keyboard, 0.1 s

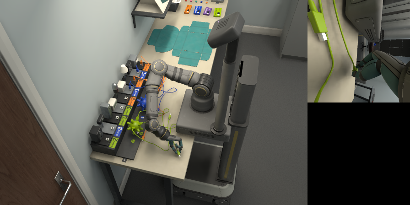R 35 1462 866, 18 80 -58, 96 -1 28, 1, tips 12 29 104, 13 49 106, 6 37 55. Base. Camera 1491, -5 77 64, 100 7 0

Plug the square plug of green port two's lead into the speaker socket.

> a1 r8 w1 x1 middle 0 0 -1
